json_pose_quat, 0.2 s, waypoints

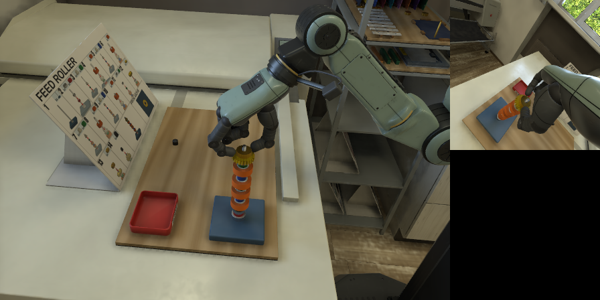R 580 2 216, 0 0 -100, 99 15 0, 18, tips 17 30 129, 23 80 130, 8 54 76, -14 52 67. Base. Camera 660 531 663, -7 -77 -64, -100 6 3
{"arm": {"position": [0.580, 0.002, 0.216], "rotation": [0.001, -0.651, -0.759, 0.000], "gripper": 0.018, "thumb": [0.017, 0.030, 0.129], "index": [0.023, 0.080, 0.130], "middle": [0.008, 0.054, 0.076], "ring": [-0.014, 0.052, 0.067]}, "base": [0.000, 0.000, 0.000]}

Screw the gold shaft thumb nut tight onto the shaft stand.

{"arm": {"position": [0.578, 0.002, 0.215], "rotation": [0.002, -0.652, -0.758, 0.000], "gripper": 0.010, "thumb": [0.022, 0.035, 0.129], "index": [0.023, 0.075, 0.131], "middle": [0.008, 0.052, 0.089], "ring": [-0.014, 0.048, 0.080]}}
